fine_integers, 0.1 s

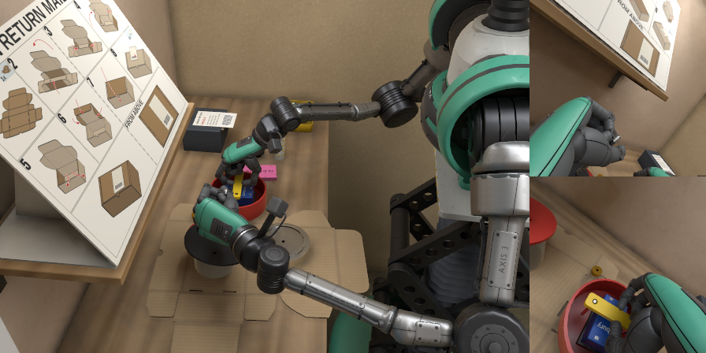R 504 -21 57, 1 9 -100, 99 16 3, 7, tips 18 31 106, 19 62 108, 6 45 63, -10 43 56, -22 42 51. L 480 184 224, 22 -96 -17, -95 -18 -25, 0, tips 9 -38 125, 20 -38 72, 6 -37 71, -9 -37 59, -22 -38 55. Base. Camera 238 883 839, 17 -76 -62, -98 -22 0
50384,-2081,5665,-20029,-23566,-1149,730,1761,3101,10647,1851,6189,10779,632,4474,6282,-1002,4304,5562,-2183,4159,5105,48045,18424,22437,13973,-14340,14379,0,907,-3774,12495,1985,-3817,7186,572,-3702,7080,-947,-3716,5867,-2197,-3763,5475,0,0,0

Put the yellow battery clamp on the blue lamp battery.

50384,-2085,5342,-20032,-23569,-1151,0,1720,3371,10457,1908,5635,10605,631,4426,6329,-1016,4334,5541,-2138,4129,5140,48026,18425,22451,13981,-14350,14370,0,884,-5850,11824,1949,-3504,7189,631,-3334,6949,-950,-3721,5854,-2183,-3760,5478,0,2,-4
